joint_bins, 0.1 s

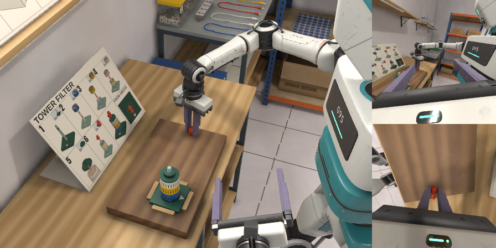R joints 76 50 -83 90 -99 86 -12, 502 -294 857, 0 0 -100, 79 -62 1, 21. L joints 23 39 6 109 -52 88 -31, 379 157 1144, -7 -100 -7, -95 4 31, 128. Torso joints 366. Camera 518 733 1862, 0 -73 -69, -100 -1 1

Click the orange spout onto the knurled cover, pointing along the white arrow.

132 127 130 129 130 134 134 0 128 128 128 128 128 128 128 255 128
